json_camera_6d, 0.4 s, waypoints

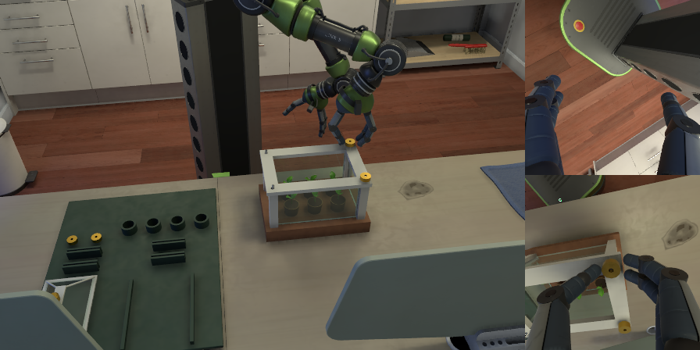R 228 -93 1232, 3 77 64, 100 -4 0, 29, tips 0 -24 145, 12 22 146, -12 22 146. L 149 -190 1715, -29 65 70, -87 -49 10, 126, tips 0 75 145, 12 -74 147, -12 -74 147. Base. Camera 1640, -3 -78 -63
{"right": {"position": [0.228, -0.093, 1.232], "rotation": [-0.025, -0.635, 0.772, 0.999, -0.042, -0.002], "gripper": 0.029, "thumb": [0.000, -0.024, 0.145], "index": [0.012, 0.022, 0.146], "middle": [-0.012, 0.022, 0.146]}, "left": {"position": [0.149, -0.190, 1.715], "rotation": [-0.405, 0.583, -0.705, -0.868, -0.487, 0.096], "gripper": 0.126, "thumb": [0.000, 0.075, 0.145], "index": [0.012, -0.074, 0.147], "middle": [-0.012, -0.074, 0.147]}, "base": [0.000, 0.000, 0.000]}

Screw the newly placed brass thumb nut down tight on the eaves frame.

{"right": {"position": [0.228, -0.093, 1.232], "rotation": [-0.846, -0.321, 0.426, 0.533, -0.544, 0.648], "gripper": 0.029, "thumb": [0.000, -0.023, 0.146], "index": [0.012, 0.022, 0.146], "middle": [-0.012, 0.022, 0.147]}, "left": {"position": [0.149, -0.190, 1.715], "rotation": [-0.405, 0.583, -0.704, -0.869, -0.486, 0.097], "gripper": 0.126, "thumb": [0.000, 0.075, 0.145], "index": [0.012, -0.074, 0.147], "middle": [-0.012, -0.074, 0.147]}, "base": [0.000, 0.000, 0.000]}
